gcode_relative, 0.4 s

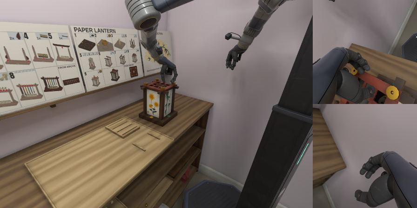R 303 -198 328, 0 0 -100, 83 -56 0, 34, tips 15 23 125, 24 71 126, 6 71 125, -10 40 67, -21 39 60. L 430 174 256, -1 1 -100, 26 97 0, 34, tips 15 -22 124, 24 -71 125, 6 -71 125, -10 -40 66, -22 -39 60. Base. Camera -256 693 498, 76 -49 -41, -53 -85 3

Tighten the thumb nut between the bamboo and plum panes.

T1 G91 G1 X0.0 Y0.0 Z0.0 A0.0 B0.0 C0.0 S33.8
T2 G91 G1 X9.7 Y-23.5 Z-1.3 A0.3 B-0.3 C35.0 S33.6
